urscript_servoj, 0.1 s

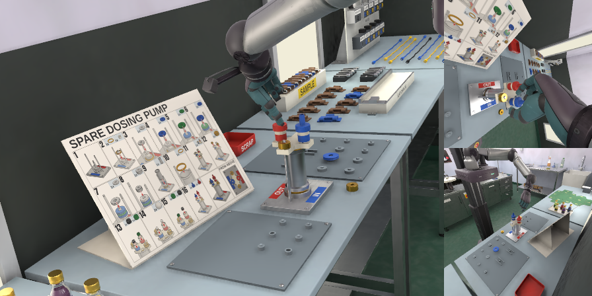R joints -72 95 -67 92 48 50 43, 489 79 1030, -32 -29 -90, 68 -74 0, 21, tips 15 22 125, 16 72 126, 6 44 74, -10 41 66, -21 39 60. Torso joints 973. Base. Camera -12 1119 1369, 50 -80 -32, -86 -49 -13
servoj([-1.2587, 1.6537, -1.1694, 1.6050, 0.8408, 0.8710, 0.7509])
rq_move(200)
set_thumb([0.015, 0.022, 0.125])
set_index([0.016, 0.072, 0.126])
set_middle([0.006, 0.044, 0.074])
set_ring([-0.010, 0.041, 0.066])
set_little([-0.021, 0.039, 0.060])
set_torso([0.973])
set_base([0.000, 0.000, 0.0000])

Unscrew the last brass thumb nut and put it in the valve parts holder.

servoj([-1.1250, 1.7223, -1.2091, 1.3849, 0.7716, 1.0687, 0.8801])
set_base([0.000, 0.000, -0.0001])
